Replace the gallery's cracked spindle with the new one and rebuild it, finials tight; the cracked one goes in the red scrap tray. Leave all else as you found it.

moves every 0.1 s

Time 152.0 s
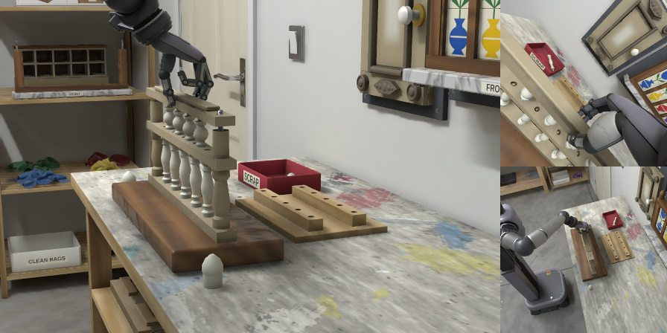C511 R476535566500600500594500535025t512519604i520557605m505557605r492530556e424475490

R499506501
R499506501
hold
hold
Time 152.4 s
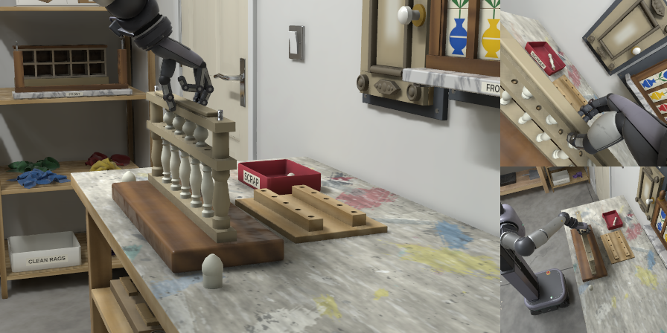C511 R476537566500600500594500535025t512519604i520557605m505557605r492530556e424476490

hold
hold
Rt501511498i499495499m500495499r500499501
Rt499500500i500499500m500499500r500500501
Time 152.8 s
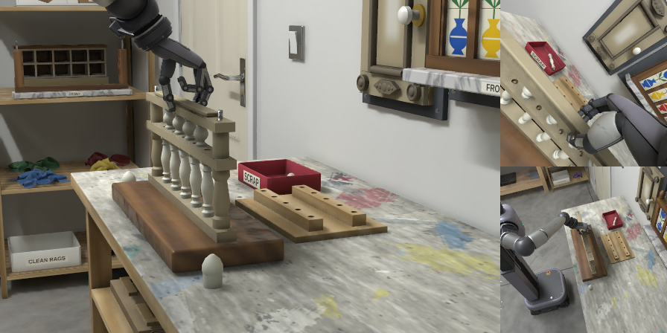C511 R476537566500600500594500535026t512519604i520557605m505557605r492529557e424476490

Rt500498500i500501500m500501500r500500499
Rt500498500i500503500m500503500r500501499
Rt500497500i500504500m500504500
Rt500494500i500508500m500508500r500501500
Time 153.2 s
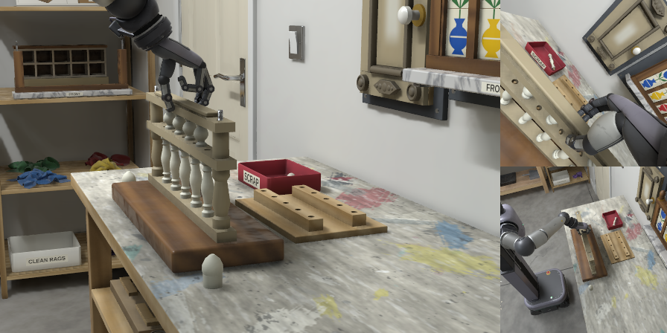C511 R476537566500600500594500535033t512515604i520561605m505561606r492530556e424476490

Rt500495500r500502500
Rr500503500
hold
Rt501500500
Rm501500500
hold
R499490501
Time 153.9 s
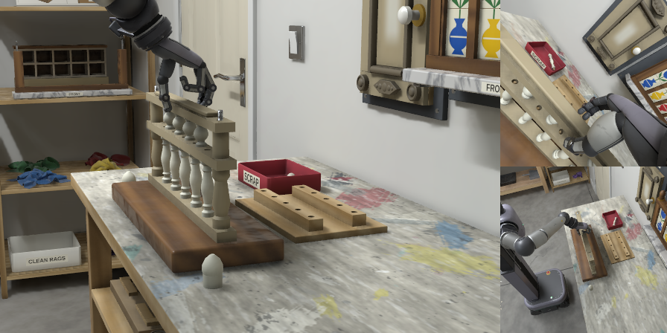C511 R476537566500600500594500535042t513512604i520566605m505566605r492533556e424476490

R499475501
R498459502500499500500
R497449503
R491452514499498502500e495484508
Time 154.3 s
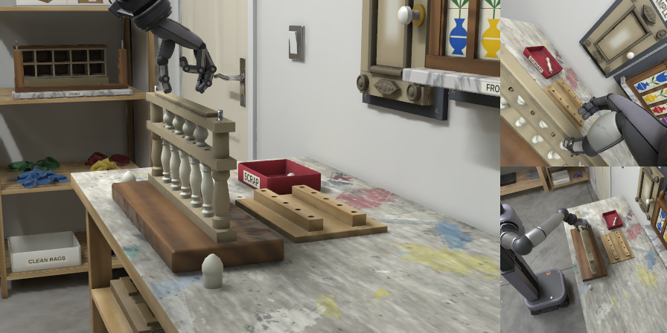C511 R475527567500600500594500535042t513512604i520566605m506566605r492533556e422473490

R482463531498495504500e502481521
R473477548496493506500e508479535
R467488559496491507500
R464495565495490508500
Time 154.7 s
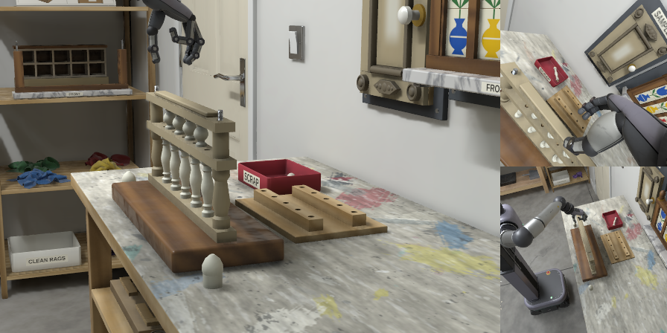C511 R469518578495600497591506541042t513512604i520566605m506566605r492533556e423466499

R462498566496490508500
R462499566496490508500e509488558
R461500566496490508500e508493559
R461500567496490508500e507497561
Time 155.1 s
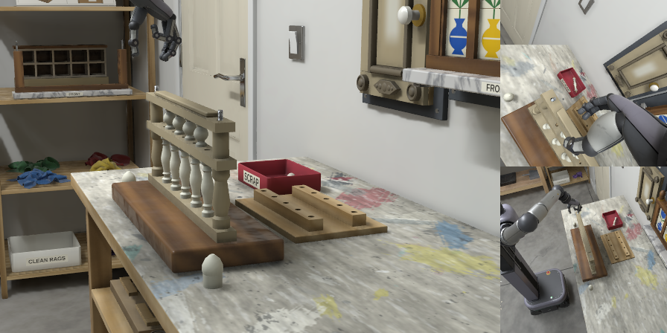C511 R457517598487599490585516550042t513512604i520566605m506566605r492533556e426461517

R461500567496490508500e504500563
R462504566496490508500e501505564
R463510565496490508500e499510564
R469525556497491507500e500516557
